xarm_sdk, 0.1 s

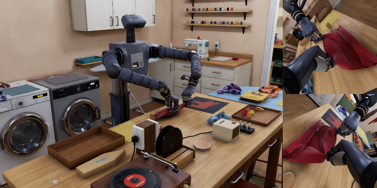R 518 -69 78, 5 1 -100, -5 100 0, 0, tips 14 43 124, 22 50 126, 2 48 126, -13 47 121, -28 49 109. L 509 113 78, 5 0 -100, -5 100 0, 0, tips 16 -39 126, 22 -50 126, 8 -50 126, -13 -47 122, -28 -49 109. Base. Camera 1618 -1371 734, -70 65 -30, 69 73 -2
right.set_servo_cartesian([518.5, -69.5, 77.9, 179.9, 3.0, -176.9])
right.set_gripper_position(0)
right.move_thumb(13.7, 42.8, 124.2)
right.move_index(22.4, 50.4, 125.7)
right.move_middle(1.9, 48.4, 125.5)
right.move_ring(-12.5, 46.7, 121.3)
right.move_little(-27.7, 49.4, 109.5)
left.set_servo_cartesian([509.2, 112.6, 77.7, 180.0, 3.0, -177.0])
left.set_gripper_position(0)
left.move_thumb(15.7, -38.8, 125.5)
left.move_index(22.3, -50.1, 125.6)
left.move_middle(8.2, -49.7, 126.1)
left.move_ring(-12.8, -47.4, 121.7)
left.move_little(-27.6, -49.0, 109.0)
base.move(0.0, 0.0, 0.0)

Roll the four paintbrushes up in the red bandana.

right.set_servo_cartesian([518.6, -69.3, 89.9, 179.9, 3.0, -177.0])
right.move_thumb(19.7, 77.6, 105.3)
right.move_index(18.4, 28.3, 114.4)
right.move_middle(4.9, 38.4, 120.2)
right.move_little(-27.6, 49.3, 109.5)
left.set_servo_cartesian([509.5, 112.8, 89.7, 179.9, 2.9, -177.0])
left.move_thumb(19.8, -77.7, 104.6)
left.move_index(18.0, -28.2, 114.6)
left.move_middle(4.7, -38.1, 119.4)
left.move_ring(-12.7, -47.6, 121.7)
left.move_little(-27.2, -48.9, 108.8)
